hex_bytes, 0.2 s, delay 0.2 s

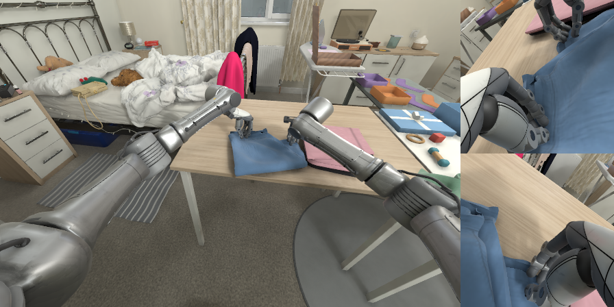R 269 475 643, -5 100 3, 16 -2 99, 9, tips 17 39 133, 25 64 135, 7 63 135, -11 59 131. L 61 474 685, 3 100 -2, -87 2 -49, 1, tips 17 -43 134, 24 -60 135, 7 -59 134, -11 -56 131. Base. Camera 1254, 0 65 76, 100 0 0

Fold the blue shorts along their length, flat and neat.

800800800800800800E748008008008008008008008008008008008007907917FF7EA7ED87FF79800800800800800800800800800800800800800800800
